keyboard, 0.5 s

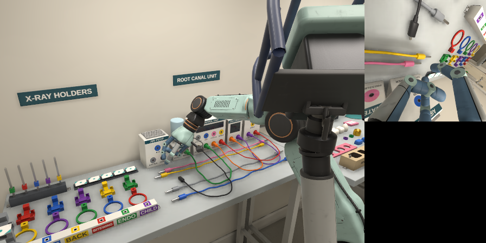R -65 484 842, -56 80 -20, -75 -60 -28, 31, tips 0 29 103, 19 10 146, -18 10 147. Base. Camera 553, -1 36 93, 100 2 0

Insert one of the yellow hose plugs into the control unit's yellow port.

> a9 f14 s7 q4 x1
